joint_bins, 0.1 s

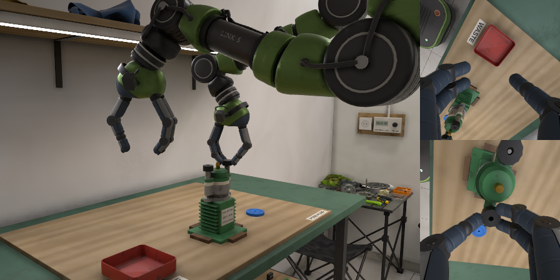R joints -18 52 22 -1 -110 -2, 638 -35 199, 7 3 -100, 94 34 7, 15, tips 0 -17 144, 12 16 146, -12 14 146. L joints 2 14 99 -18 -76 -154, 600 274 271, 0 0 -100, 86 50 0, 50, tips 0 34 146, 12 -33 147, -12 -33 147. Torso joints 835. Base. Camera 60 715 366, 64 -76 -12, -76 -65 0

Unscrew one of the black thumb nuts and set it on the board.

125 119 146 107 132 86 1 128 128 128 128 128 128 128 128 128 128 128 128 128 128 128 101 128 128 128 128 128 128 128 128 128 128 128 128 128
